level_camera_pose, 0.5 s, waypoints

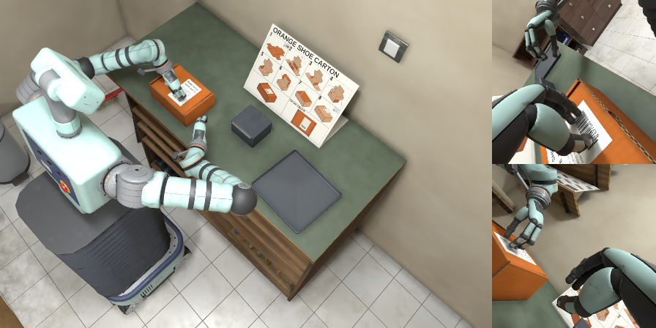R -109 1375 890, 12 70 70, 12 -71 69, 19, tips 12 24 105, 17 56 105, 3 56 105. L -219 1404 1050, 8 99 9, -70 0 72, 28, tips 14 -20 104, 18 -61 106, 3 -59 105. Base. Camera 1503, 3 88 47, 100 -4 0
R473844472512570570512429569019t500500500i500500500m500500500 L445851513508599509430500572028t500500500i500500500m500500500 B500500500

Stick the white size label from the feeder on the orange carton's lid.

R473844472512570570512429569053t500483500i500516500m500517500 L427841526508599509430499572054t499514500i500490500m500487500
